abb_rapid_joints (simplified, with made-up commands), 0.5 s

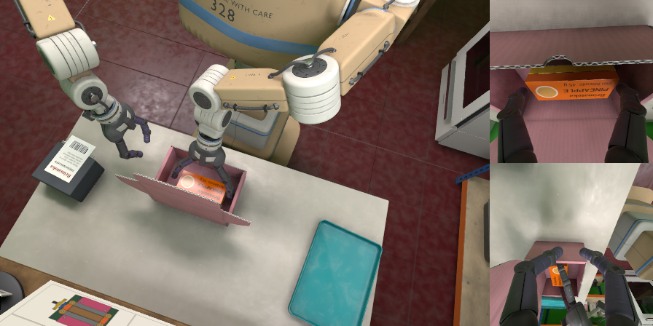R joints 104 24 -107 89 -64 18 -27, 434 -144 108, -2 26 -97, -100 -8 0, 26, tips 0 -21 146, 0 21 147. L joints 100 -11 -116 86 -68 -16 102, 451 32 53, 45 4 -89, -8 100 0, 126, tips 0 79 143, 0 -79 144. Torso joints 457. Base. Camera 650 189 854, -35 -9 -93, -39 92 6
T_ROB_R: MoveAbsJ [104.0,23.6,-107.1,88.8,-64.5,18.1,-26.6], v10, fine, tool0;
T_ROB_R: g_MoveTo 25.8;
T_ROB_R: Set_thumb [0.0,-21.4,146.3];
T_ROB_R: Set_index [0.0,21.0,146.6];
T_ROB_L: MoveAbsJ [100.2,-10.9,-116.3,85.9,-68.2,-16.5,102.2], v10, fine, tool0;
T_ROB_L: g_MoveTo 126.1;
T_ROB_L: Set_thumb [0.0,79.3,142.9];
T_ROB_L: Set_index [0.0,-79.0,143.7];
Set_torso [457.1];
Set_base [0.0,0.0,0.0];

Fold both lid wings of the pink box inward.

T_ROB_R: MoveAbsJ [94.8,24.2,-91.7,85.0,-77.3,11.0,-32.5], v150, fine, tool0;
T_ROB_R: g_MoveTo 25.9;
T_ROB_R: Set_index [0.0,21.0,147.3];
T_ROB_L: MoveAbsJ [86.1,-6.3,-96.6,80.7,-84.0,-31.5,91.9], v200, fine, tool0;
T_ROB_L: Set_thumb [0.0,79.2,142.9];
T_ROB_L: Set_index [0.0,-79.9,143.3];
Set_torso [478.8];
Set_base [0.0,-0.1,0.0];
